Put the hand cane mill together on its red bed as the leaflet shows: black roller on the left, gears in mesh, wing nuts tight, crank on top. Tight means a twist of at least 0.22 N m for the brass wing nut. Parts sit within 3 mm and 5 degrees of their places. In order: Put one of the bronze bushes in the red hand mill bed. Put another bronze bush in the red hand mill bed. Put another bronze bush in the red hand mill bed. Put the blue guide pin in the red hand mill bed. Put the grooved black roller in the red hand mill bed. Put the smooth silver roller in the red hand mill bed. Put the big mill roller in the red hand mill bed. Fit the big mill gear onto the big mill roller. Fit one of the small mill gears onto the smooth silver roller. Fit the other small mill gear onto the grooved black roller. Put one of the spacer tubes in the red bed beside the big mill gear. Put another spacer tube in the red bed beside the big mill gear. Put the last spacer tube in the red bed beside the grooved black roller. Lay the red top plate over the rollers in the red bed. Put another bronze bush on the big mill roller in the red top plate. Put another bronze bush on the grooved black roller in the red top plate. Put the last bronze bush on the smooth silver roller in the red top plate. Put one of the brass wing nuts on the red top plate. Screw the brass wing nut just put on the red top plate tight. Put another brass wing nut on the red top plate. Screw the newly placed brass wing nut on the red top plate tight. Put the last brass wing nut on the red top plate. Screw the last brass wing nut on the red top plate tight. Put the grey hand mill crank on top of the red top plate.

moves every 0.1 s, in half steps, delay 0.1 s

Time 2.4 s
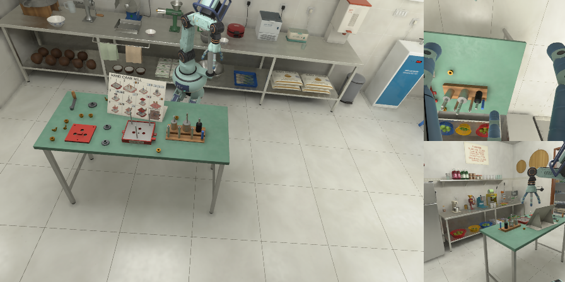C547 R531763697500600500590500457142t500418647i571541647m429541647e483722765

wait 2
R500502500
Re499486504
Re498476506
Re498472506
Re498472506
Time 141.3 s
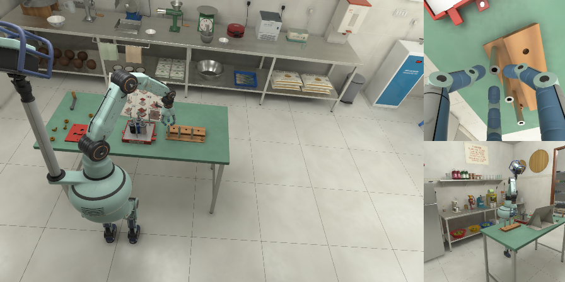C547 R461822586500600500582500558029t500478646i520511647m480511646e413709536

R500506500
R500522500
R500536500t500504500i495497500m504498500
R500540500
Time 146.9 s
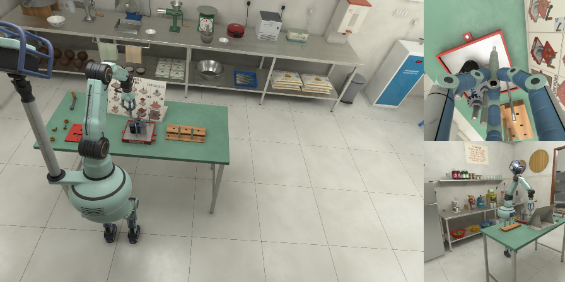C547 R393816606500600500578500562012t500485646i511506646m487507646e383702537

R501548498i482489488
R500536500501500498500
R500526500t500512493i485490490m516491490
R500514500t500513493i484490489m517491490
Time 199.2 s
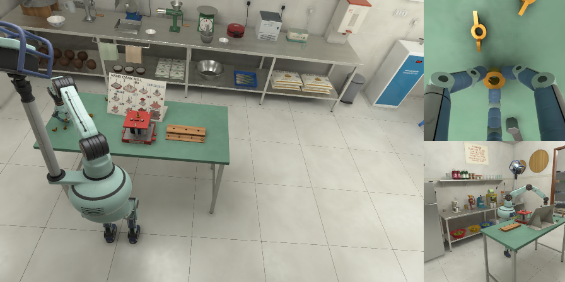C547 R280850604500600500424500564024t500480646i517509646m483510646e327738552

R578448488500502500500
R598454485500502500500t500511496i485493493m513492494
R607460482498504499500t500513494i483491491m515491492
R610462482t500514494i482490490m517490491
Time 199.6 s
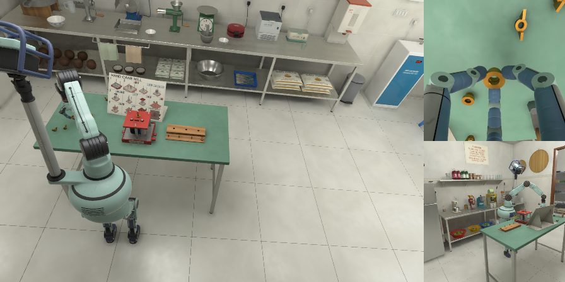C547 R298840602499600501425499566024t500480646i517510646m482510646e337724549

R610460482498502499500t500515493i481489489m518489490
R610462482498504499500
R610462482
R609462484497502498500
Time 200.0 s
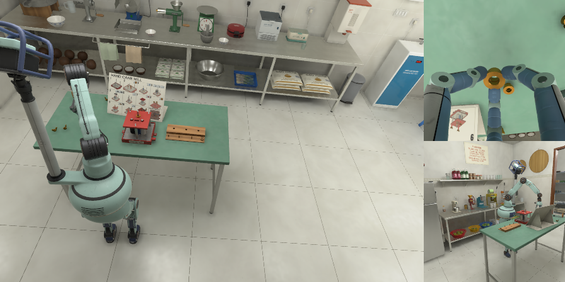C547 R323831597499600500426499568023t500480646i517510646m483510646e351711543

R612462483497502498500
R612462483498504499500
R612462483
R612462483500502497500
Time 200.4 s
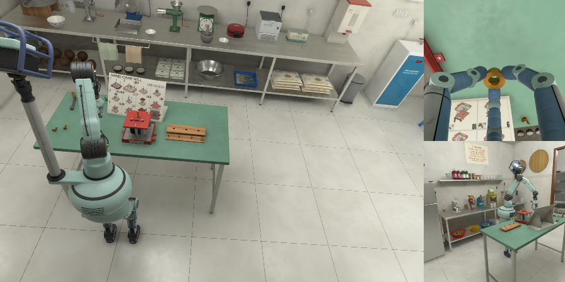C547 R347823594499600500428500569023t500480646i517510646m483510646e364701535

R609462484498504496500
R609462484
R613460484498502499500
R613460484498504499500
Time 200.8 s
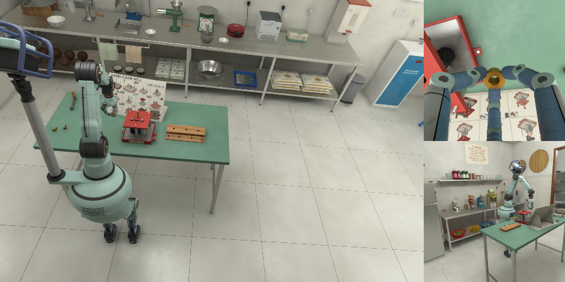C547 R372814590500600499429500570023t500480646i517510646m483510646e374695527

R610464482
R599474484
R581486488500502497500
R553506492
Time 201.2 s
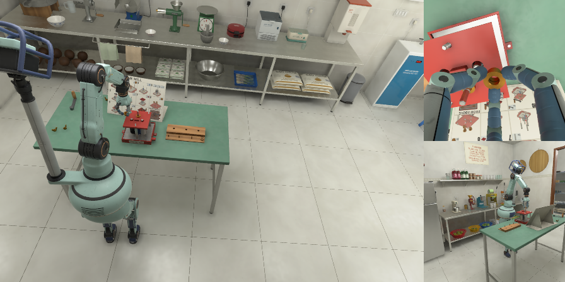C547 R394808586500600499430501572023t500480646i517510646m483510646e380692520

R527522497498502499500
R512518501t500512494i484491491m515491492
R504506501t500510495i487492493m512493494
hold
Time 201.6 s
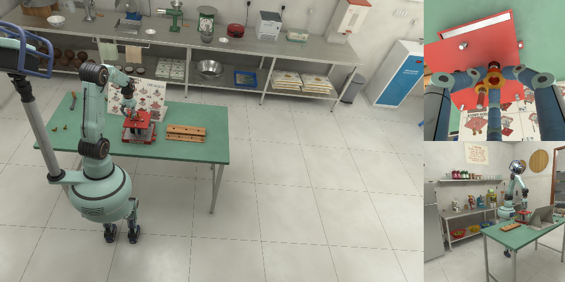C547 R400811585500600498431501573023t500480646i517510646m483510646e383693522

hold
R500510503501500498500
R501522506
R499524504
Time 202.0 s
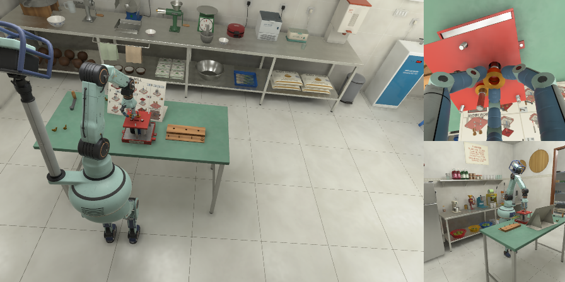C547 R400812585501600499431502573024t500480646i517509646m483510646e383693522

R499520502
R500518500
R500516500
R500514500
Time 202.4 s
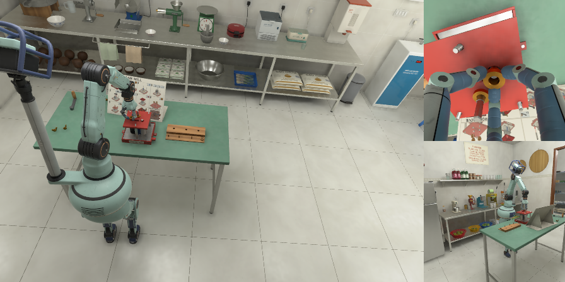C547 R400817586501600499431502573024t500480646i517509646m483510646e383695526

R500512500
hold
hold
hold
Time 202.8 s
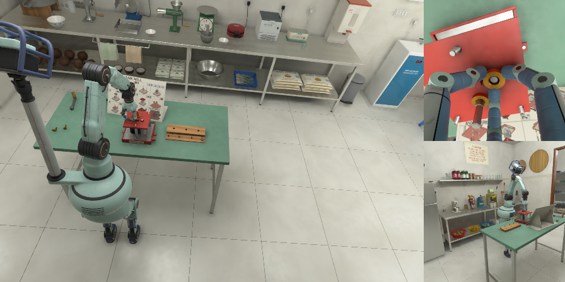C547 R400819586501600499431502573024t500480646i517509646m483510646e384696527

Rt500505498i493496497m506496497
R500498500t500499500i499500500m501500500
Rt500498500i502501500m498501500
Rt500496500i503502500m497502500
hold
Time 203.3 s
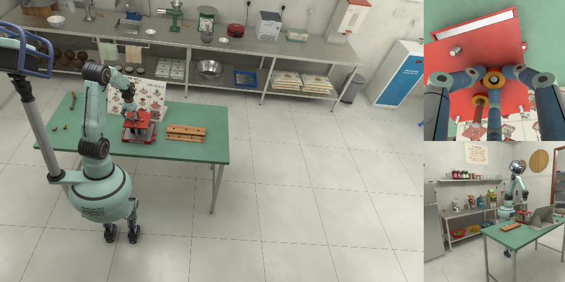C547 R400819586501600499431502573027t500478646i518510647m481511646e384696527

Rt500498500i503502500m498501500
R500496500t500499500m498501500
R500476500t500499500
R500452500t500496500i503502500m497502500
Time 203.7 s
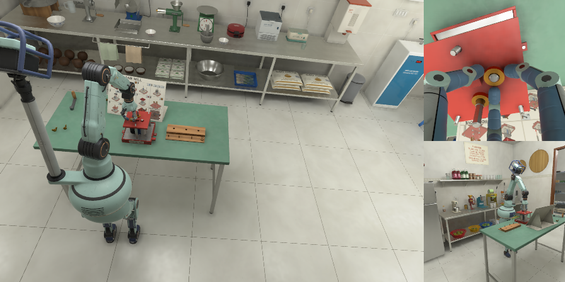C547 R400818586501600499431502573033t500475646i521512646m479512646e384696527

R497434500m497502501
R489432504t500497501
R470460513500500500500
R451494523
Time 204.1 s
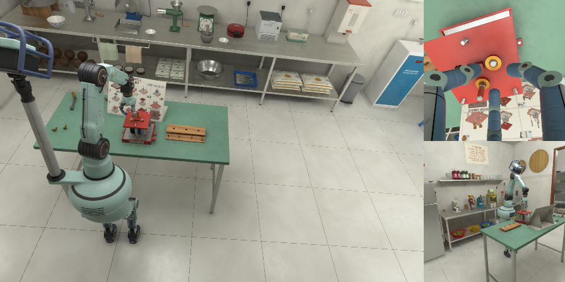C547 R399806586501600499431501573040t500472646i524514646m476514647e382692519

R428526534
R412544542
R403552543
R402554545
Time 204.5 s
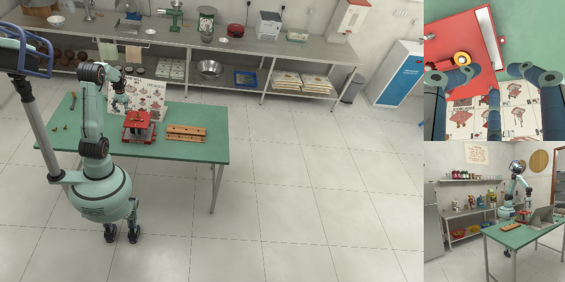C547 R384809593502600499431502573041t500471647i524514646m476514647e378695525

R402554545503500502500
R402554545
R402554545
R401554546
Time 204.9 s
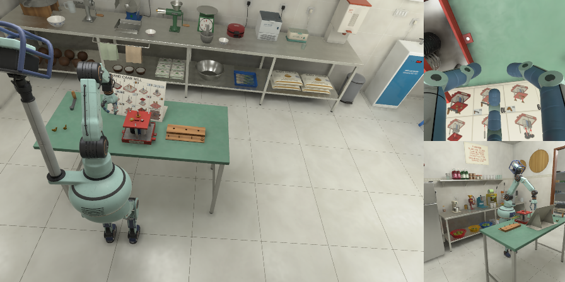C547 R363821603501600499431501573041t500471647i524514646m476514647e371702538

R402554545
R403554543
R402556545
R402554545
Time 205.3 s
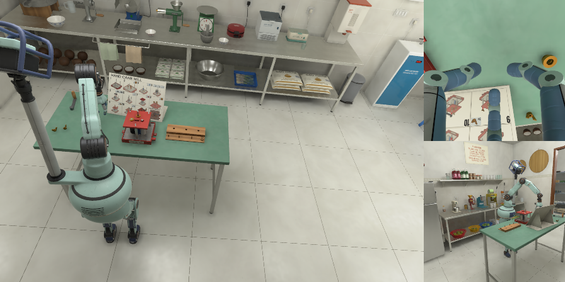C547 R341832613501600499431501573041t500471647i524514646m476514647e360714550

R409552542
R417548538
R436536530
R459524519
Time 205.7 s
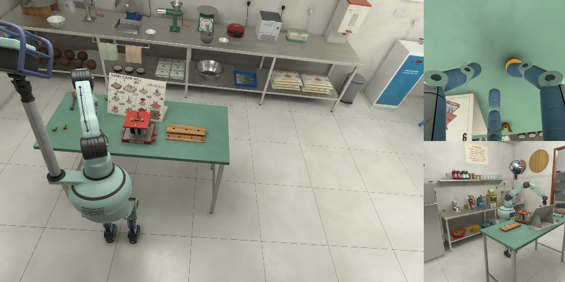C547 R321843622501600499431501573041t500471647i524514646m476514647e349730559

R480512510
hold
hold
R502500501502500501500
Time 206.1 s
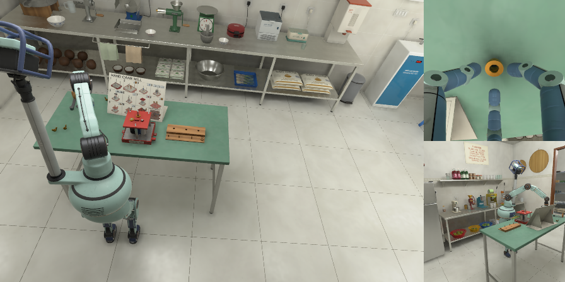C547 R315846625501600500431501573041t500471647i524514646m476514647e346735561

R500500500
hold
hold
hold
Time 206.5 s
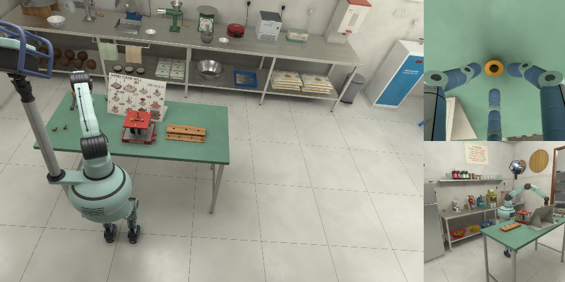C547 R315846625500600501431500573041t500471647i524514646m476514647e346734560

R501516498499496502500
R500530497499494502500t500506500i496498500m505497500
R500534497
R500528500500498500500t500506500i496498500
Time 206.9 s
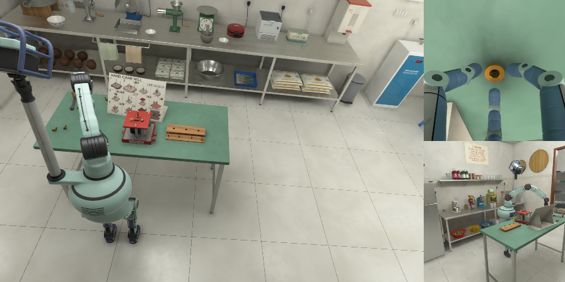C547 R315851624500600500429500571037t500474647i523513646m477513647e346736561

R500516500t500506500i496498500m505497500
Rt500506500i496498500m505497500
Rt500506500i496498500m505497500
Rt500504499i497498499m504497498
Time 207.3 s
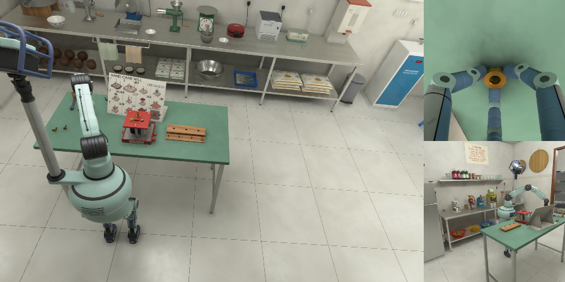C547 R315853624500600500429500570027t500480647i519512647m482511647e345739562

Rt500509495i489493494m512493493
Rt500515492i482489489m519489488
Rt500517491i480488488m521488487
Rt500516492m520488488
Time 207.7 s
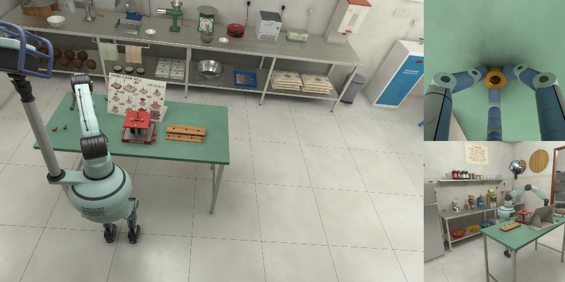C547 R315854624500600500429500570023t500481647i518511646m483510646e345739562

R501496498t500511495i487492494m514492493
R507478498500498500500
R516458495500496500500
R542446484500492500500
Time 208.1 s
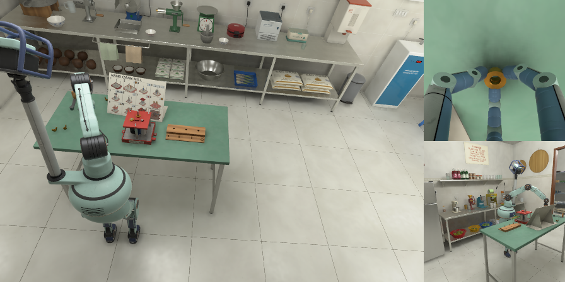C547 R316850624500600500428500570024t500481646i518511646m483510646e346737562

R569442474500490500500
R588442468498488499500t500512494i485491492m515491492
R592446466498488499500t500513494i483490491m517490491
R596446464498488499500t500515492i482489489m519489489
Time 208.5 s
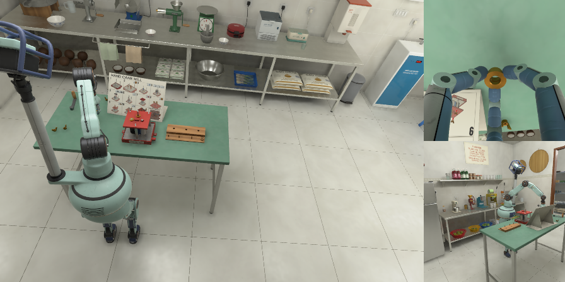C547 R332838618500600500423500564024t500481646i518511646m483510646e354723556

R596448464498488499500t500516492i481488489
R596446464498488499500
R596446464498488499500
R596446464498486499500
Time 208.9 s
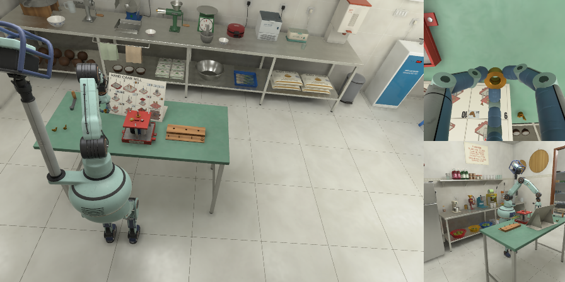C547 R353826610499600500417499556023t500482646i518511646m483510646e365710546

R596448464498486499500
R598448465498488499500
R595448466497488498500
R595446466498488496500
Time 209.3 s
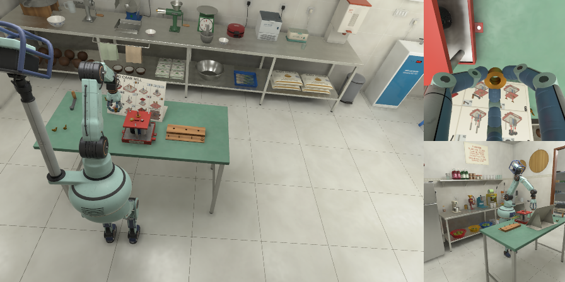C547 R374815602499600500412499548023t500482646i518511646m483510646e375700535

R596446464500488497500
R596448464498488499500
R599452464498488499500
R601468465498488499500
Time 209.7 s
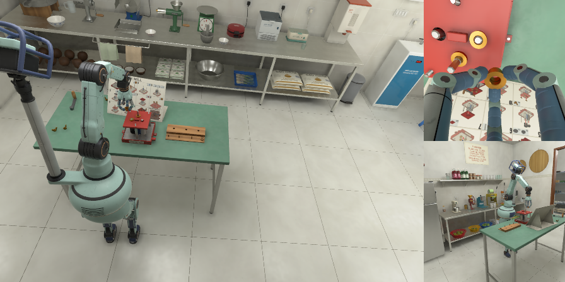C547 R395803594500600500408500539023t500482646i518511646m483510646e381694524

R599488464498488499500
R583518469500488497500
R562542476500490497500
R537548487498492499500
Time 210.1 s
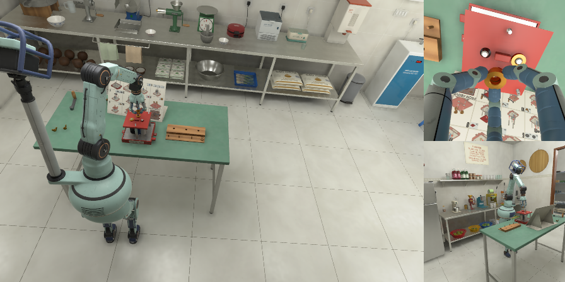C547 R414804586500600500405500531023t500482646i518511646m483510646e386693520

R516540495
R504522498500498497500
R501508498t500513494i484490491m517490490
Rt500510496i487492494m514492493
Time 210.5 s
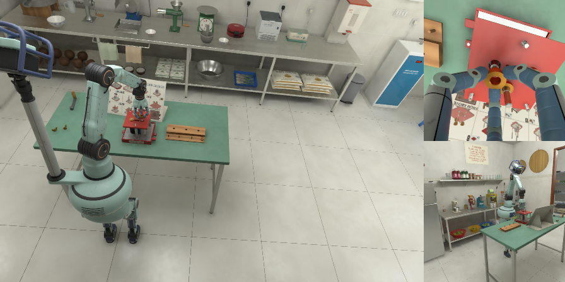C547 R418811585501600499404501528023t500482646i518511646m483510646e389695524

hold
hold
R500510503t500511495
R500520503502500501500
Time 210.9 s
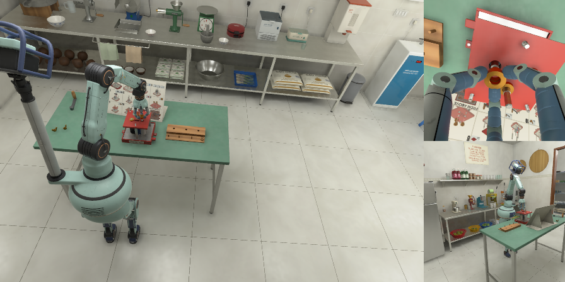C547 R418811585501600499404501528024t500481647i518511646m483510646e389695524

R500522503
R500520500
R500518500
R500516500
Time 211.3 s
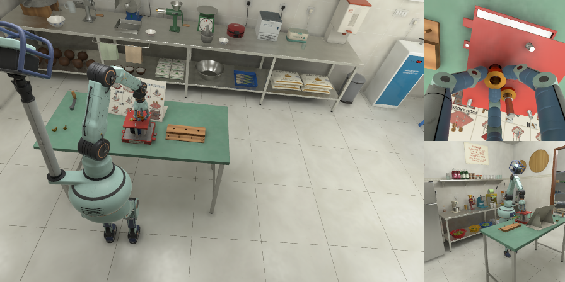C547 R418816585500600500404500528024t500481647i518511646m483510646e390696527

R500514500
R500512500
hold
R500502500
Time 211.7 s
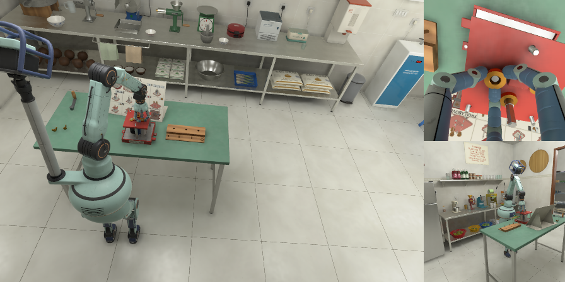C547 R418819586500600500404500528024t500481647i518511646m483510646e390697528

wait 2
R500498500t500506498i493496497m507496497
Rt500499500i499500500m501500500
R500498500t500498500i502501500m498501500
Rt500496500i504502500m497502500
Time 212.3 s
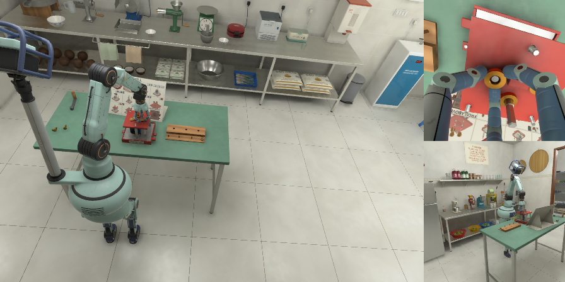C547 R418819586501600500404501528026t500480647i519511647m482511647e390697529

Rt500494500i505503500m495503500
hold
Ri501501500
R500488500
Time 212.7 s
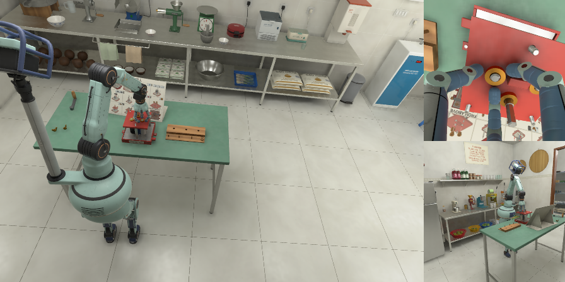C547 R418819586501600500404501528037t500474647i524514647m478513647e390697528

R500470500
R495454496502498501500t500501500i499499500m500499500
R489442492502492501500
R471452481500486500500
